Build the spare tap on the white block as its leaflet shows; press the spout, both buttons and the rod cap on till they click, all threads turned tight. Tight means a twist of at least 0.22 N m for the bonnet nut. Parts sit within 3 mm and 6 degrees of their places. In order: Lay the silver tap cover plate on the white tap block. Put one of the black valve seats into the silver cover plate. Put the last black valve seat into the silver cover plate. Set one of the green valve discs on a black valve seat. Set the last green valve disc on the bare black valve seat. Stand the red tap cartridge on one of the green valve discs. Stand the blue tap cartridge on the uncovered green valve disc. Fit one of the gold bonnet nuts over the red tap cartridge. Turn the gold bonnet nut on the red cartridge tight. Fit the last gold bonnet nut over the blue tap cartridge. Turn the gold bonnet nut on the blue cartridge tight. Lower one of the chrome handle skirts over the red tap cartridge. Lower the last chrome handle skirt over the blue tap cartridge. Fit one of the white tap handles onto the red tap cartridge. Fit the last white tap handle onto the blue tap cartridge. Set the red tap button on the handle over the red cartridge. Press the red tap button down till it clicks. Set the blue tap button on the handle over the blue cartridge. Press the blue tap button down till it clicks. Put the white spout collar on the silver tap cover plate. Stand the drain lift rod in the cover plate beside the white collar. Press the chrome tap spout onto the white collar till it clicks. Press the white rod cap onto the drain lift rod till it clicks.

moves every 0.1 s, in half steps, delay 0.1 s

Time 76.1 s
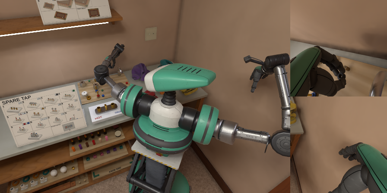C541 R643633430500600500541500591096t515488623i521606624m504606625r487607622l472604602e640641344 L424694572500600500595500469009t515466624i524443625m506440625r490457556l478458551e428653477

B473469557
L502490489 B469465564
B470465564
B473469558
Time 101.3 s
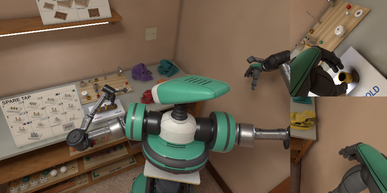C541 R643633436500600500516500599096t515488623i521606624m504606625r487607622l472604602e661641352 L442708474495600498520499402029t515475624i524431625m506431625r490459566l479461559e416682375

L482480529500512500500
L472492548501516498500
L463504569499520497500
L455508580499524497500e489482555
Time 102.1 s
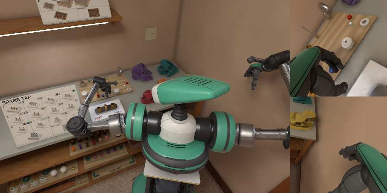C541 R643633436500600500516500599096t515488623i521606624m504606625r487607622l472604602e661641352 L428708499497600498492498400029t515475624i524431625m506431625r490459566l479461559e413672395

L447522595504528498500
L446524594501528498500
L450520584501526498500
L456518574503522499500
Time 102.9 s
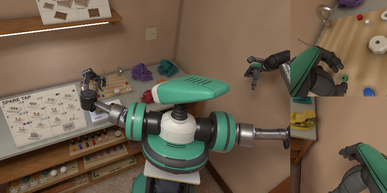C541 R643633436500600500516500599096t515488623i521606624m504606625r487607622l472604602e661641352 L410715529500600500462500408029t515475624i524431625m506431625r490459566l479461559e423660429

L498510503
hold
hold
hold
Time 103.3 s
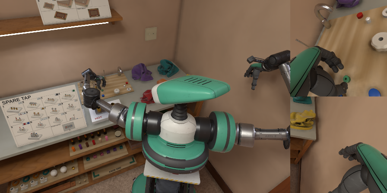C541 R643633436500600500516500599096t515488623i521606624m504606625r487607622l472604602e661641352 L410717530500600500460500408029t515475624i524431625m506431625r490459566l479461559e424660430

L497506501
L497512501
L497522501
L498528499
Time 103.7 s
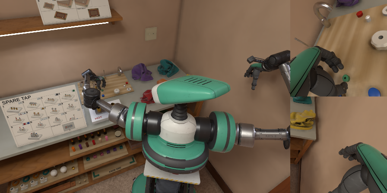C541 R643633436500600500516500599096t515488623i521606624m504606625r487607622l472604602e661641352 L410719531500600500460500408029t515475624i524431625m506431625r490459566l479461559e424661431

L498528499
L500524500
L500516500
L500508500e502496504
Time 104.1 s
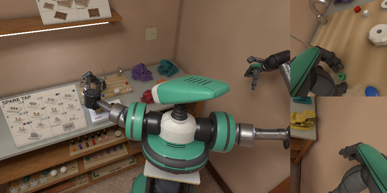C541 R643633436500600500516500599096t515488623i521606624m504606625r487607622l472604602e661641352 L410725531500600500460500408029t515475624i524431625m506431625r490459566l479461559e424663432

hold
L499502497
Lt500496500i500502500m500502500l500500499
Lt501492499i500504500m500504499r500500497l500500497
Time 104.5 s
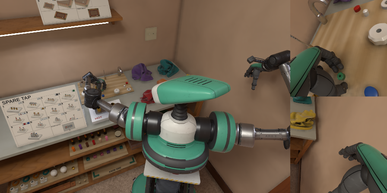C541 R643633436500600500516500599096t515488623i521606624m504606625r487607622l472604602e661641352 L410725530500600500460500408029t515475624i524431625m506431625r490459566l479461559e424662432

Lt501490498i499505499m500505499l501500497
Lt501491498i499505499m500505499
Lt500493498i500505499m500504499r500500497l501499498
Lt500496499m500503499l501500498
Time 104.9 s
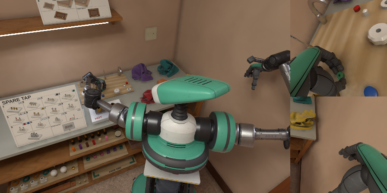C541 R643633436500600500516500599096t515488623i521606624m504606625r487607622l472604602e661641352 L410725530500600500460500408014t516465622i523436624m506436624r490459563l479461556e424662432

Lm500503500r500500497l500500498
Lt500497500r500500497l500500498
L500500500t500496499i499502500m500504499l500500498
Lt500495499r500499497l500499498
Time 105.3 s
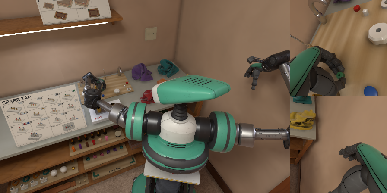C541 R643633436500600500516500599096t515488623i521606624m504606625r487607622l472604602e661641352 L410725530500600500460500408012t516464622i524438624m506437624r491460559l479460554e424662432

Li500503500m499504499l500499498
L500498500
L500494500t500495499m500505499r499499499l500499499
L500488500t500497500i500501500m500504499r499499499
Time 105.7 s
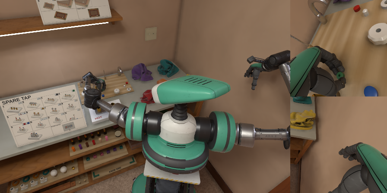C541 R643633436500600500516500599096t515488623i521606624m504606625r487607622l472604602e661641352 L409724530500600500460500408011t516464623i524439625m506438625r490459557l479459551e424662431

L500480500500498500500
L504474491500496500500t500496499r500499499
L509474480500496500500t500497499m500503499r500499500
L515476467500494500500r500500501l500500501
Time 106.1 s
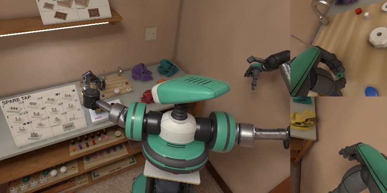C541 R643633436500600500516500599096t515488623i521606624m504606625r487607622l472604602e661641352 L410720529499600500462500407011t516465623i524439625m506438625r490457556l478459551e422661428

L521478456500492500500
L526478445500492500500t500496499m500504499
L529476437501492498500t500494499i499502500
L531474429498490499500t500493498r500499499
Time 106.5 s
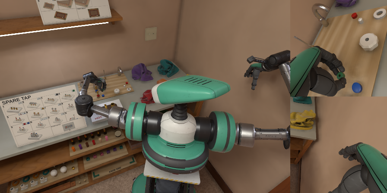C541 R643633436500600500516500599096t515488623i521606624m504606625r487607622l472604602e661641352 L414716520499600500467500406011t516465623i524439625m506438625r490458557l478459552e417662417

L533472423498488499500t500492498i499503499m500505498l500500499
L533470416498488499500m500506498
L531470409498486499500e497552413
L519472401498486499500t500491497i500504499m500507497
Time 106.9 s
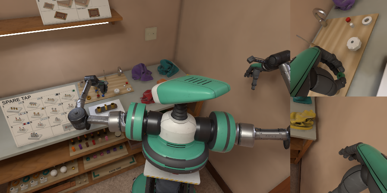C541 R643633436500600500516500599096t515488623i521606624m504606625r487607622l472604602e661641352 L421709501499600501476501403010t516464624i523440625m506438625r490457556l478459551e413672395

L506474400498486499500r500500499
L492478395497488501500
L486478396498488499500e523542417
L485480405498488499500e526540426
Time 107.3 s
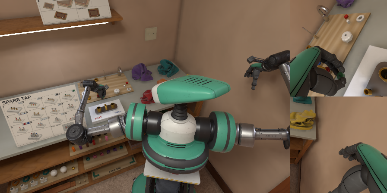C541 R643633436500600500516500599096t515488623i521606624m504606625r487607622l472604602e661641352 L421705483499600501485501401010t516464623i524441625m507439625r490457556l478459551e415680381

L486482418497490498500e525528439
L489488432496492499500e522520454
L491494446497494501500
L495500465498496499500
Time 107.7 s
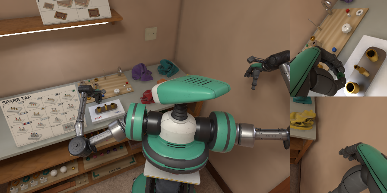C541 R643633436500600500516500599096t515488623i521606624m504606625r487607622l472604602e661641352 L418702466499600501493501400010t516464623i524441625m507439625r490457556l478459551e421688365

L497506483498498499500t500494498i499501500m500505498
L499508494
hold
hold
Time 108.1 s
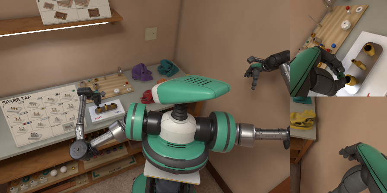C541 R643633436500600500516500599096t515488623i521606624m504606625r487607622l472604602e661641352 L418703464500600500494500400010t516464623i523440625m507439625r490457556l478459551e422688363

Ll501500500
hold
L498502499
L498508499
L499518497
L499524497
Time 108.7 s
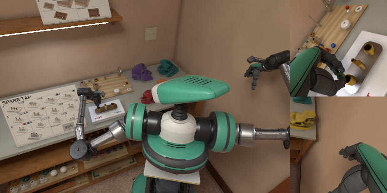C541 R643633436500600500516500599096t515488623i521606624m504606625r487607622l472604602e661641352 L418704464500600500494500400010t516464623i523440625m507439625r490457556l478459551e423688362

L499524497
L501520498
L502516501
L500510500
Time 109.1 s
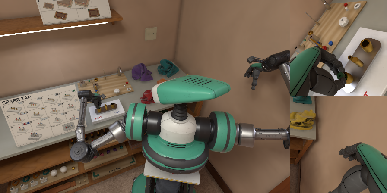C541 R643633436500600500516500599096t515488623i521606624m504606625r487607622l472604602e661641352 L418709463500600500494500400010t516464623i523440625m507439625r490457556l478459551e424689361

hold
L498504499t500491497i500502499
Lt500490497i500503499
hold
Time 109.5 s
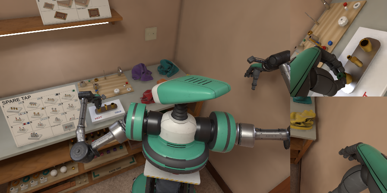C541 R643633436500600500516500599096t515488623i521606624m504606625r487607622l472604602e661641352 L418709464500600501494501400010t517465624i523440625m507439624r490457556l478459551e424689361

hold
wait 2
L500500500500500500500
hold
hold
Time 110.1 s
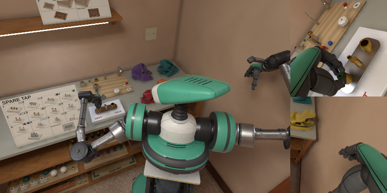C541 R643633436500600500516500599096t515488623i521606624m504606625r487607622l472604602e661641352 L418709463499600501494501400010t517464623i523440625m507439625r490457556l478459551e424689360

hold
L500500500
hold
hold
hold
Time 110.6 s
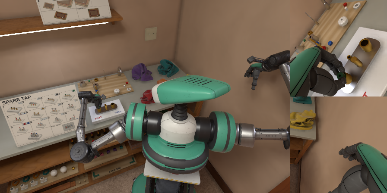C541 R643633436500600500516500599096t515488623i521606624m504606625r487607622l472604602e661641352 L418709463499600501494501400010t517464623i523440625m507439625r490457556l478459551e424689360

hold
Lt500495498i500501499m500503499
Lt500501500i500501500m500501500
Li500499500m500499500
Lt500501500i500498500m500498500
Lt500501500i500497500m500497500
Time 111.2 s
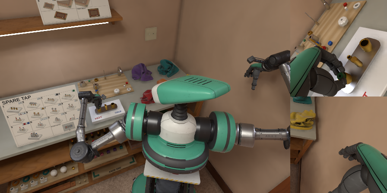C541 R643633436500600500516500599096t515488623i521606624m504606625r487607622l472604602e661641352 L418709463499600501494501400012t517466624i524440625m507439625r490457556l478459551e424689360

Lt500502500i500496500m500496500
Lt499507500i500493500m500492500r500501504l500500502
Lt499507500m500491500l500501503
Lt499506501m500496501r500502507l501502506
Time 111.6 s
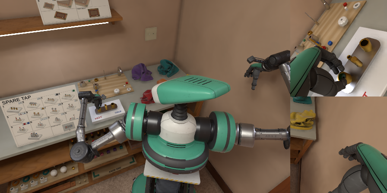C541 R643633436500600500516500599096t515488623i521606624m504606625r487607622l472604602e661641352 L418709464499600501494501400022t516470624i524434625m507432625r490458557l478459552e424689360

Lm500500501
Lt499502500r500500504l500500503
Lr500500502l500500502
Lr500500502l500500502
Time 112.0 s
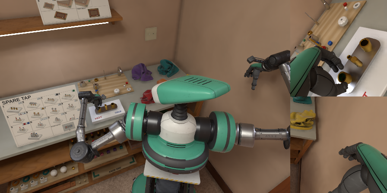C541 R643633436500600500516500599096t515488623i521606624m504606625r487607622l472604602e661641352 L418709464500600501494501400029t515475624i524432625m507431625r490459564l478460558e424689360

hold
Lr500500502
Lr500501501l500500501
L498502499
L498500499499500497500
L498498499
L499488502
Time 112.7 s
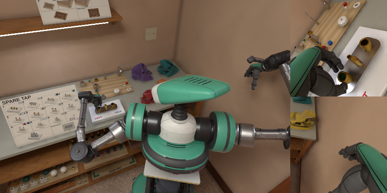C541 R643633436500600500516500599096t515488623i521606624m504606625r487607622l472604602e661641352 L418709463500600500494500400029t515475624i524432625m507431625r490460566l478461559e424689360

L500480500
L500472500
L500466500
L500468500
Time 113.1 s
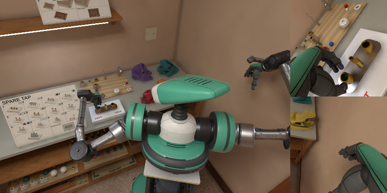C541 R643633436500600500516500599096t515488623i521606624m504606625r487607622l472604602e661641352 L418705463501600500494501400029t515475624i524432625m507431625r490460566l478461560e423687362

L500476500
L500486500
hold
hold
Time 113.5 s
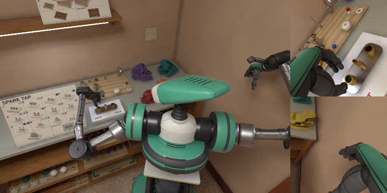C541 R643633436500600500516500599096t515488623i521606624m504606625r487607622l472604602e661641352 L418701463501600500494500400029t515475624i524432625m507431625r490460566l478461560e422686363

hold
B502502495
B509508482
B519516464
B529523447
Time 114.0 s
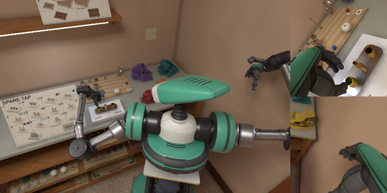C541 R644633434500600501519499598096t515488623i521606624m504606625r487607622l472604602e658641350 L420700468501600501491501400029t515475624i524432625m507431625r490460566l478461560e419686372

B535527437
B536529434
B533526439
B526521451
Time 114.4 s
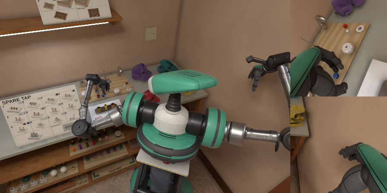C541 R645633432500600500533500594096t515488623i521606624m504606625r487607622l472604602e648641346 L428701500501600500476500403029t515475624i524432625m507431625r490460566l478461560e414686400

B516513468
hold
hold
hold
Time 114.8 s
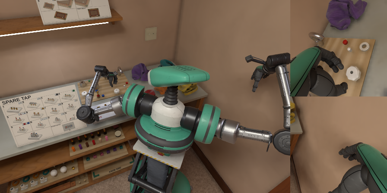C541 R646634430500600500543500590096t515488623i521606624m504606625r487607622l472604602e640641344 L437701519501600500466500406029t515475624i524432625m507431625r490460566l478461560e413686421

hold
hold
hold
hold
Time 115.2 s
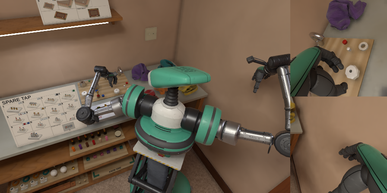C541 R646633429500600500542500591096t515488623i521606624m504606625r487607622l472604602e640641344 L437701518501600500466500406029t515475624i524432625m507431625r490460566l478461560e413686420

hold
L501492498500498500500
L497488501500496500500
L489488509500492500500
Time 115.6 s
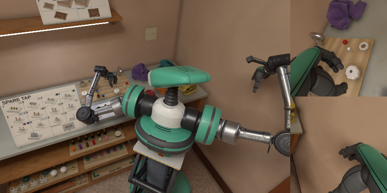C541 R646633429500600500542500591096t515488623i521606624m504606625r487607622l472604602e640641344 L437700518501600500467500406029t515475624i524432625m507431625r490460566l478461560e413686421

L475490517500486500500
L459496529500480500500
L445504539500476500500e495490522
L432512547500472500500e496492526
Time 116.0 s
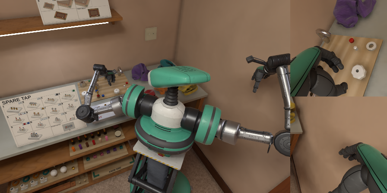C541 R646633429500600500542500591096t515488623i521606624m504606625r487607622l472604602e640641344 L433698521501600500475500403029t515475624i524432625m507431625r490460566l478461560e413684422

L423514555499466502500e494488530
L415516560499462502500e494484536
L410518563501462503500e495480540
L409520565502462501500e496480543
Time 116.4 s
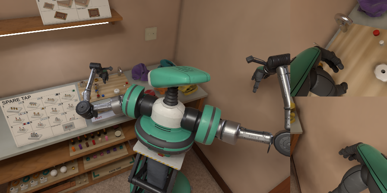C541 R646633429500600500542500591096t515488623i521606624m504606625r487607622l472604602e640641344 L416701534501600499501499400029t515475624i524432625m507431625r490460566l478461560e411681431

L410524563501460503500e498478550
L410526563499460502500e501478553
L412526563501460503500e504476558
L412532562501460503500
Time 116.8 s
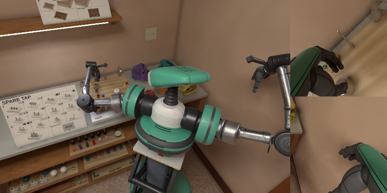C541 R646633429500600500542500591096t515488623i521606624m504606625r487607622l472604602e640641344 L397706547501600499528499404029t515475624i524432625m507431625r490460566l478461560e411676442

L413530560501460503500
L420526556501464503500
L431524549501470503500
L448520537501476503500
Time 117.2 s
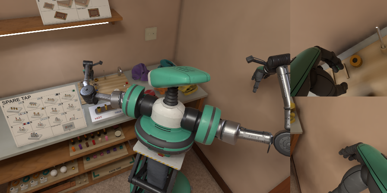C541 R646633429500600500542500591096t515488623i521606624m504606625r487607622l472604602e640641344 L382712557501600500549499413029t515475624i524432625m507431625r490460566l478461560e413671453

L459518529501480503500
L475516517501486503500
L487514506499492502500
L496508501500496500500
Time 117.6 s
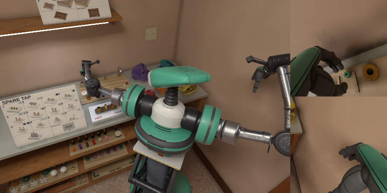C541 R646633429500600500542500591096t515488623i521606624m504606625r487607622l472604602e640641344 L373716563500600500561500421029t515475624i524432625m507431625r490460566l478461560e418666464

hold
hold
L499504504
L499510510
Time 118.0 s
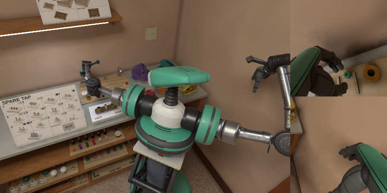C541 R646633429500600500542500591096t515488623i521606624m504606625r487607622l472604602e640641344 L373717563500600500562500422029t515475624i524432625m507431625r490460566l478461560e418666464

L498522512
L499530510501500503500
L499530504
L500524500
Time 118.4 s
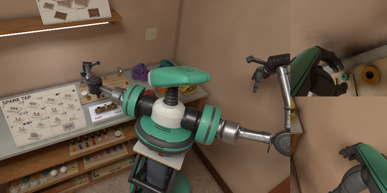C541 R646633429500600500542500591096t515488623i521606624m504606625r487607622l472604602e640641344 L373721566500600500562500422029t515475624i524432625m507431625r490460566l478461560e419666467

L500516500
L500510500
hold
Lt501498500m500502500
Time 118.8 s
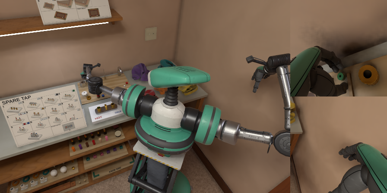C541 R646633429500600500542500591096t515488623i521606624m504606625r487607622l472604602e640641344 L373724566499600501562501422029t515475624i524432625m507431625r490460566l478461560e420666468

Lt501494499i500502500m499504499r500499498l501500498
Lt501489498i499504499m499506498r500500497
Li499504499l501500497
L500502500t501492498i500504499m500504499r500500497
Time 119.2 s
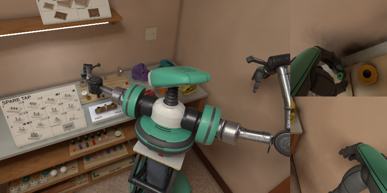C541 R646633429500600500542500591096t515488623i521606624m504606625r487607622l472604602e640641344 L373725566499600501562501422017t516467622i523434624m506436624r490460563l479460557e420666468

L500500500t500496499i500504500r500500497l500500498
Lm500502500r500500497l500500498
Lt500499500i500501500m500502500r500500497l500500498
Lt500500501r500500497l500499498
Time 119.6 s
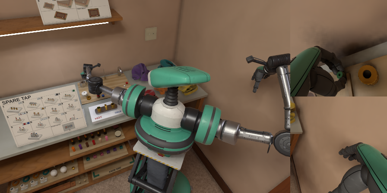C541 R646633429500600500542500591096t515488623i521606624m504606625r487607622l472604602e640641344 L373724566499600500562501422013t516465622i523437624m506437624r490460560l479460555e420666468

Ll500499498
Lt500498500m500502500r500499498l500499498
Li500502500l500499498
L500496500t499501500i500500501m500501500r499498499l500499499
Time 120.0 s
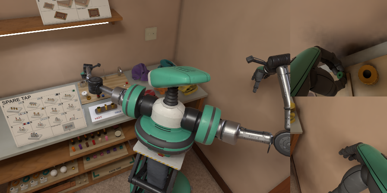C541 R646633429500600500542500591096t515488623i521606624m504606625r487607622l472604602e640641344 L373724566499600500562501422012t516465623i523437624m506438624r491459558l479459552e420666468

L500492500r499498500
L500484500t499500500i500501500r499499501l500501501
L501476498t500499500i500501500
L505466497501506498500r500500502l501501502
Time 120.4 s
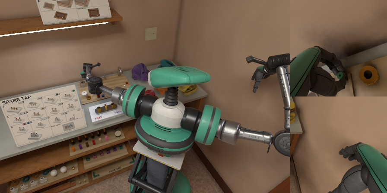C541 R646633429500600500542500591096t515488623i521606624m504606625r487607622l472604602e640641344 L373722566499600500562501422013t515466623i523438625m506438624r490458558l478459553e419666467

L511464493500510500500
L528470486500516500500t500498500
L544476476500520500500i500501500
L557480468500524500500m500502500e476526439
